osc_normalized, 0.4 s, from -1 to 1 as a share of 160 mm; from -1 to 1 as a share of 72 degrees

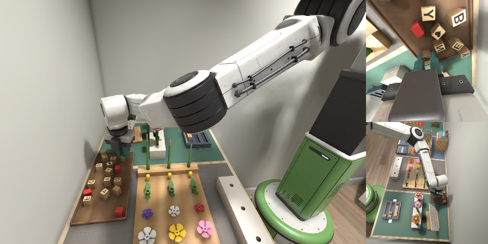R 794 -261 35, -6 -11 -99, 87 -49 0, 19. Base. Camera 798 305 508, -35 -79 -49, -93 36 8

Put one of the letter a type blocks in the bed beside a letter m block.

[0.001, 0.000, 0.078, 0.000, 0.000, 0.000, 0.72, 0.000, 0.000, 0.000]
